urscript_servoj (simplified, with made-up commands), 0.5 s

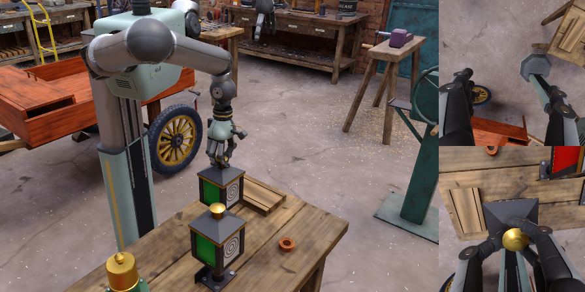R joints 114 31 -119 125 -70 6 -75, 426 -161 252, 3 -8 -100, -27 -96 7, 23, tips 0 -16 142, 23 2 145, 0 24 146, -23 2 145. L joints 16 142 -5 120 -73 50 -152, 329 454 516, 0 0 -100, 0 -100 0, 126, tips 0 76 145, 23 -74 147, 0 -74 147, -23 -74 147. Torso joints 844. Base. Camera 848 -1053 870, -38 78 -50, 90 43 -1
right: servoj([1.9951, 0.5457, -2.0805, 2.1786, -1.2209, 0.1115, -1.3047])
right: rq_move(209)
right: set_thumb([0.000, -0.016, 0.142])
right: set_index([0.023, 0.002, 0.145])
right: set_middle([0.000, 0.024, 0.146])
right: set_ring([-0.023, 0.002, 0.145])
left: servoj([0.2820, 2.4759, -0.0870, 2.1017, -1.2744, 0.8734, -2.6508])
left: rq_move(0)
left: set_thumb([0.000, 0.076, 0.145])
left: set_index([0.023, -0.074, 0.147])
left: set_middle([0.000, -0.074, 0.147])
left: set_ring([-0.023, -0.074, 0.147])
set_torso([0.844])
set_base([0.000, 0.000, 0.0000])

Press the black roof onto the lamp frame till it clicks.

right: servoj([1.9776, 0.5437, -2.0915, 2.1704, -1.2138, 0.0985, -1.3127])
right: rq_move(239)
right: set_thumb([0.000, 0.013, 0.126])
right: set_index([0.023, -0.010, 0.138])
right: set_middle([0.000, 0.001, 0.139])
right: set_ring([-0.023, -0.012, 0.137])
left: servoj([0.2711, 2.4801, -0.0790, 2.0935, -1.2737, 0.8780, -2.6502])
set_torso([0.842])
set_base([0.000, 0.000, 0.0005])
